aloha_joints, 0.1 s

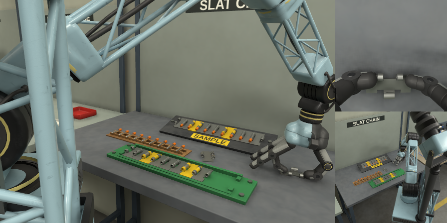R joints 83 49 10 84 -5 51 -133, 241 -733 10, 4 7 -100, 51 86 8, 43, tips 0 -34 157, 30 125 157, 0 32 160, -30 125 157. Torso joints 505. Camera -375 -205 394, 95 -19 -26, -19 -98 2
[1.457, 0.850, 0.168, 1.468, -0.089, 0.892, -2.317, 0.29, 0.000, -0.034, 0.157, 0.030, 0.125, 0.157, 0.000, 0.032, 0.160, -0.030, 0.125, 0.157, 0.505]

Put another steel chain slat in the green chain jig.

[1.458, 0.849, 0.168, 1.469, -0.089, 0.891, -2.317, 0.23, 0.000, -0.029, 0.157, 0.030, 0.125, 0.157, 0.000, 0.028, 0.160, -0.030, 0.125, 0.157, 0.505]
